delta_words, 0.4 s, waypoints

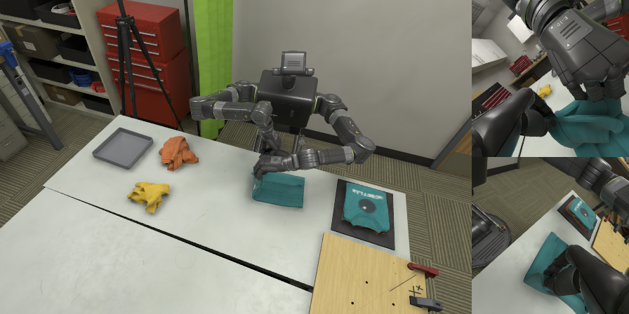R 154 862 845, -31 95 9, 92 32 -24, 0, tips 14 37 125, 20 51 126, 6 51 126, -13 47 122, -28 49 109. L 122 863 720, -33 94 9, 91 35 -23, 0, tips 13 -43 124, 17 -55 126, 1 -52 128, -13 -47 121, -28 -49 109. Base. Camera 1026, 2 73 68, 100 -2 0

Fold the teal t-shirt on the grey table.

R right 49 down 9 near 12 tipaway 0t505536483i500482492m499490495r500500500l500501500 L right 47 down 9 near 12 tipleft 1t505468484i503519492m504513493r500500500l500500500
